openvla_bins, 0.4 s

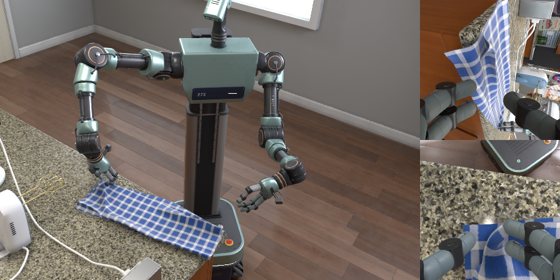R -413 152 1708, 7 60 80, 92 27 -28, 28, tips 0 -23 145, 12 22 147, -12 22 146. L 116 232 1577, -86 49 -14, -25 -64 -73, 26, tips 0 22 145, 12 -21 146, -12 -21 146. Camera 2061, 6 -82 -56

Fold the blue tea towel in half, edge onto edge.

133 101 117 122 126 130 57 128 128 128 128 128 128 128 128 128 128 128 128 128 128 128 52 128 128 128 128 128 128 128 128 128
